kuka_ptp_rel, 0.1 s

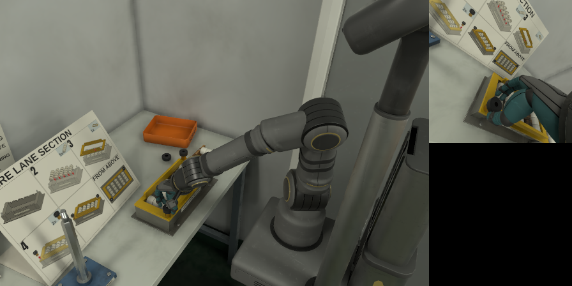R joints 59 -18 89 133 -23 23 67, 401 149 855, 0 0 -100, 97 -24 0, 35, tips 13 16 104, 20 63 106, 6 63 105. Torso joints 448. Base. Camera -45 705 1582, 39 -72 -58, -87 -49 3

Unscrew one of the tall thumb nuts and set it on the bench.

PTP_REL {A1 4.65, A2 -5.06, A3 3.66, A4 -4.92, A5 5.56, A6 7.99, A7 5.70}
GRIP(35.5)
